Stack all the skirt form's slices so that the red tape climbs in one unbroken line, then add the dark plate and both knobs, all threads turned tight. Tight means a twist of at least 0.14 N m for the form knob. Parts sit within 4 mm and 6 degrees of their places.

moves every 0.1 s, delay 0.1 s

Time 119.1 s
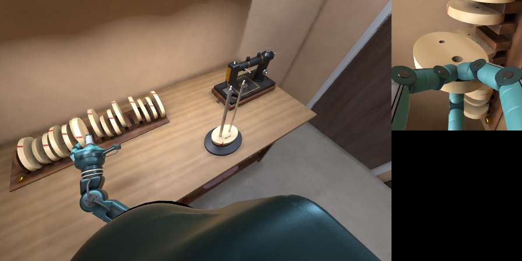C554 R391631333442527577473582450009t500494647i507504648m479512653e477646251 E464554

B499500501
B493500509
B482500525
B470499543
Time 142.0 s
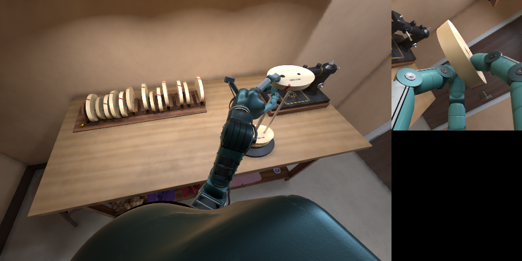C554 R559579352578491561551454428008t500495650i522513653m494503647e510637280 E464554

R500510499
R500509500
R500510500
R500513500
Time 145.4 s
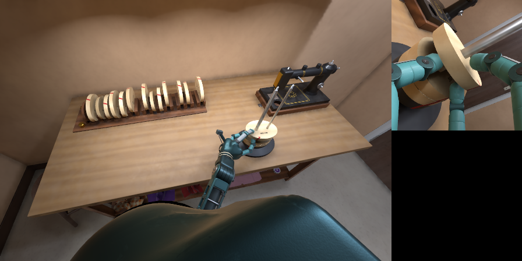C554 R558645351579500562554452431038t500472653i523513653m476514653e492647246 E464554

R499501499493500506500t500502499i498499499m505497498
R499500499493500507500t500507498i491495496m511494496
R497499498493500507500t500512496i485491493m516491493
R495499496493500508500t500511496i486492493m514492493
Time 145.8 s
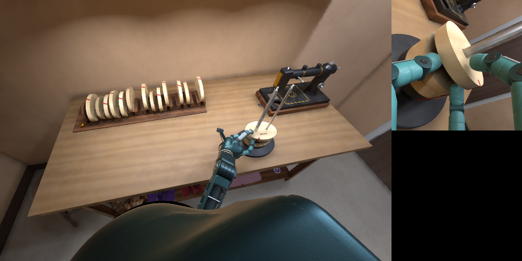C554 R558646351578513561559451436034t500472652i521512652m479512652e494647248 E464554

R493498495494500508500t500503499i494496498m506497498
R493499495494500508500t500497501i496498499m500500501
R495505497496500505500t500495502i498499500m498501501
R498512499t500494503i507504502m491505503
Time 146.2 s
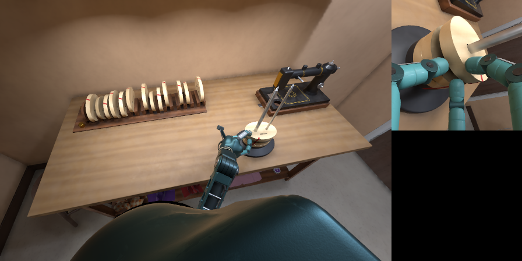C554 R556647349576527560564452441021t500479650i516509650m485509650e495647250 E464554

R501515501m492505503
R503512502i507504502
hold
R501502501
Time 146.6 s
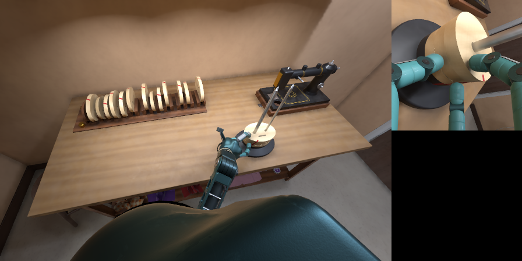C554 R556652349575529559565452441035t500474653i522513652m478513652e495647249 E464554

hold
hold
R500500500
hold
hold
R500501500
Ri499499500
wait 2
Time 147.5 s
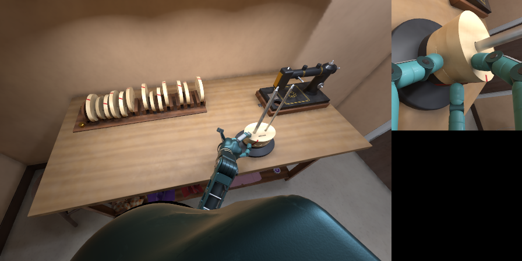C554 R556652350575529559565452441037t500474653i524514653m477513653e495647250 E464554

R490493494
R480486489499498497500
R472485496497492489500
R469489507494487481500
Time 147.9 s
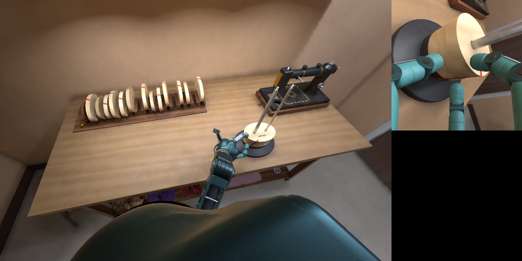C554 R550649347575527561565449443036t500474653i523513653m477513653e493647247 E464554

R466492513492484476500
R463492515492482473500
R462493515493482472500
R462493514493482472500
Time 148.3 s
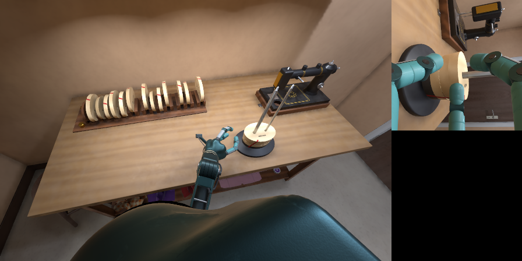C554 R535644353565509576552422465036t500474653i522513653m477513653e491647243 E464554

R462494513493482472500
R462495513493482472500
R463496513493483471500
R463496513493483471500
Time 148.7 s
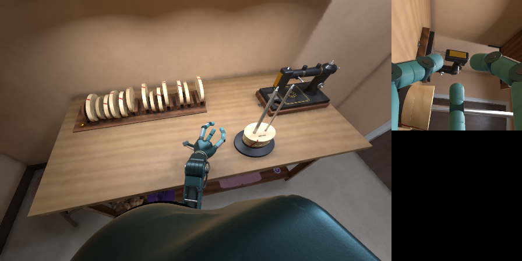C554 R518641359543494590522404483036t500474653i522513653m477513653e491647241 E464554

R463496513494484471500
R463497512495484471500
R462497511495484470500
R461498510495484470500
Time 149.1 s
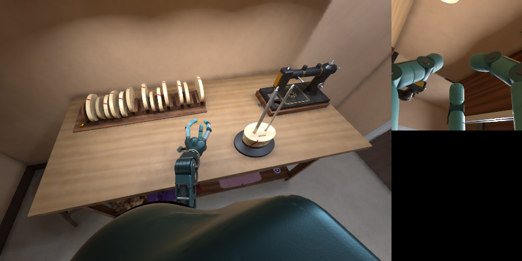C554 R502640364517489598481402492036t500474653i522513653m477513653e491648243 E464554

R461498509496485470500
R460498507496485470500
R459499506496485470500
R459500504497485470500
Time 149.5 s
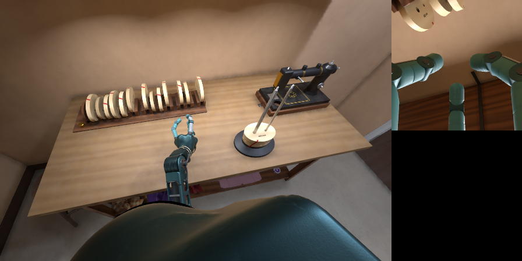C554 R484639368490494599442419489036t500474653i522513653m477513653e491647246 E464554

R459502502498485470500
R459502501498485469500
R459504499498485469500
R459506497498486469500
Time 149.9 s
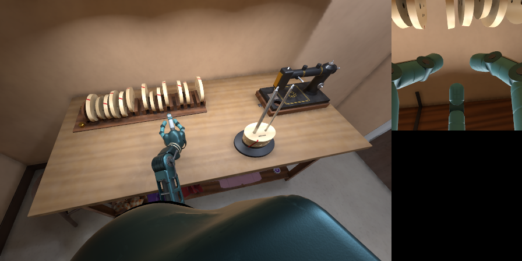C554 R466640368469507595416452476036t500474653i522513653m477513653e489647249 E464554

R459507496498486469500
R458507495499486469500
R459508493500486469500
R459508492500487469500
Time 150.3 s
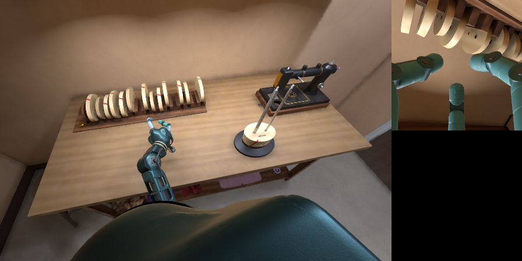C554 R447644366458526587409492458036t500474653i522513653m477513653e486647253 E464554

R459508490500487469500
R459506488501486469500
R458505485503486469500
R458504483504486469500
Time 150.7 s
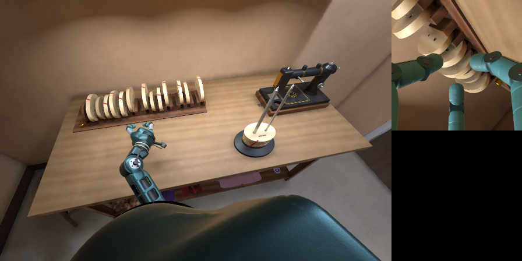C554 R430647361458545579425532442036t500474653i522513653m477513653e482646256 E464554

R459502480504487470500
R462499480505488472500
R468498482505490477500
R477498486504492483500
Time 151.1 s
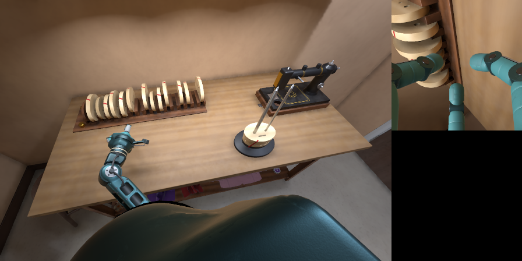C554 R413648353466556576457563435036t500474653i522513653m477513653e475645257 E464554

R488499492502495491500
R496499498501498497500
hold
hold
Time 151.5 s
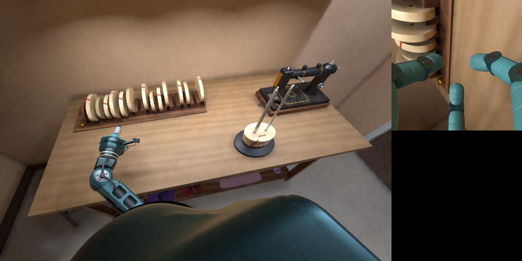C554 R409648350469558576469569435036t500474653i522513653m477513653e472644257 E464554

B500500501
B500500507
B500500519
R500500499 B500500533
B500500546
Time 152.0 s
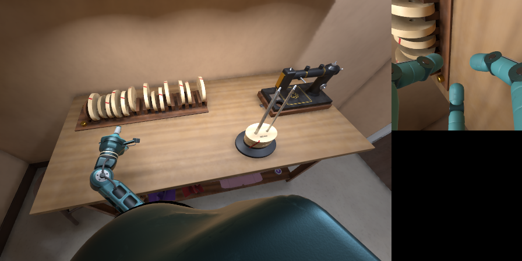C554 R409648350469557576469569435036t500474653i522513653m477513653e472644257 E464554

R499500499 B500500557
R499500499 B500500566
B500500572
B500500575
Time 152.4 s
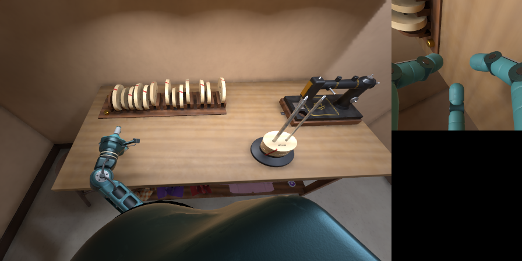C554 R409648350469557576469569435036t500474653i522513653m477513653e473644257 E464554

R499500500 B500500576
B500500575
B500500572
B500500565
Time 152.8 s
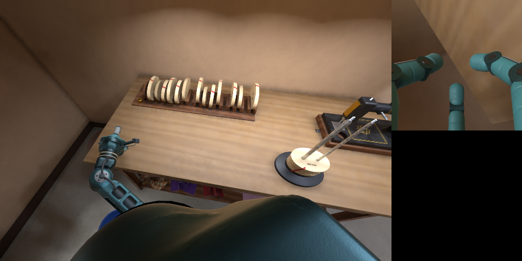C554 R408648350469557576469569435036t500474653i522513653m477513653e472644257 E464554

B500500556
R501500500 B500500544
B500500532
R502500501 B500500518
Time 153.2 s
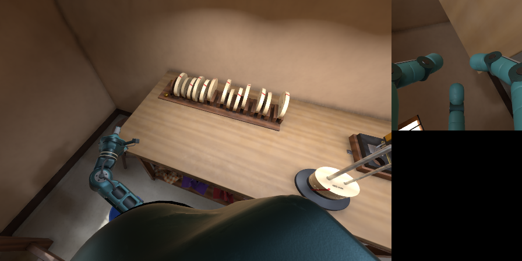C554 R408648350469557576469569435036t500474653i522513653m477513653e472644257 E464554

B502500506
B511500500
R500500501 B526500499
B541500500
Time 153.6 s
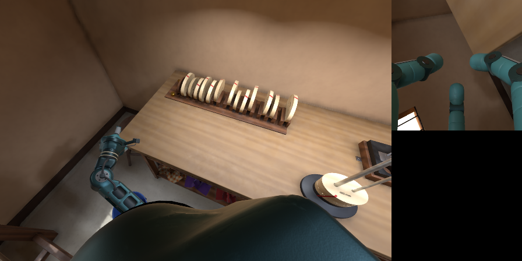C554 R408648350469557576469569435036t500474653i522513653m477513653e472644258 E464554

B552500500
B558500500
B560500500
B557500501
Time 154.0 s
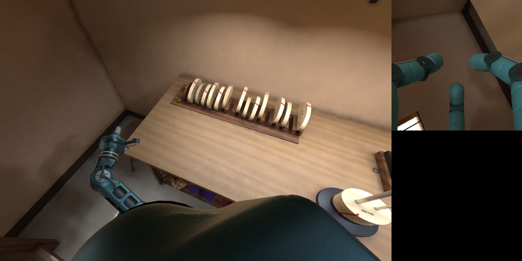C554 R409648350469558576469569435036t500474653i522513653m477513653e473644257 E464554

B550500501
B539500500
B524500500
B510500499
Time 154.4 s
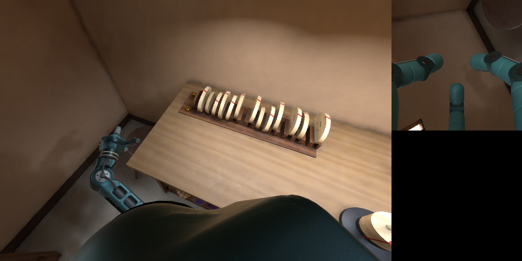C554 R409648349469558576469569435036t500474653i522513653m477513653e473644256 E464554

B501500493
B498500483
B499500470
R500501502 B500500458
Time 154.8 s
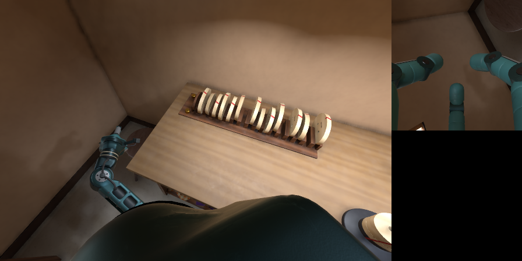C554 R409648350469557576469569435036t500474653i522513653m477513653e472644258 E464554

B501500448
R501500501 B500500439
R502499500 B500500432
B500500427
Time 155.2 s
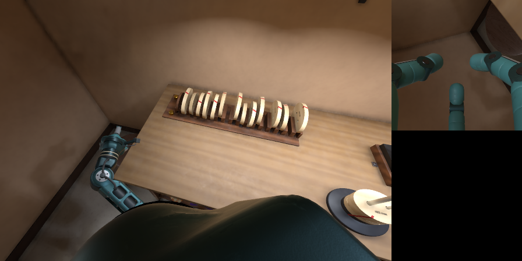C554 R409648350469558576469569435036t500474653i522513653m477513653e473644257 E464554

B500500423
R500501501 B500500421
B500500420
B500500422
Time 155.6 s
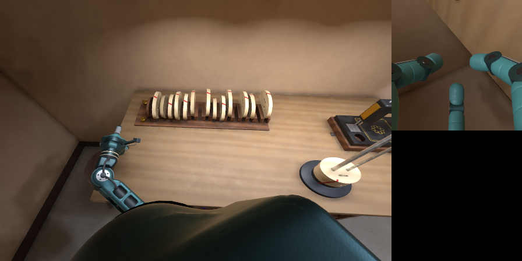C554 R409648350469557576469569435036t500474653i522513653m477513653e473644257 E464554

B500500425
B500500431
B500500438
B500500447
